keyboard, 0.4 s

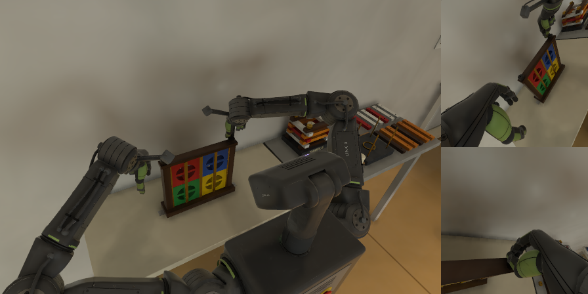R 73 695 858, -1 100 2, 5 -1 100, 0, tips 27 51 117, 23 55 123, 7 59 125, -10 42 57, -22 41 52. L -185 629 565, 1 100 0, 7 0 -100, 53, tips 15 -13 124, 23 -80 125, 6 -81 126, -10 -40 66, -21 -39 60. Base. Camera 1736, 3 66 75, 100 -5 0

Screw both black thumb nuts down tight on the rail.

R> d1 s1 z57 thumb -7 -32 2 index 1 19 1 middle -1 21 2 ring 0 0 6 little 0 -1 5 L> d1 s1 B -1 0 0.0
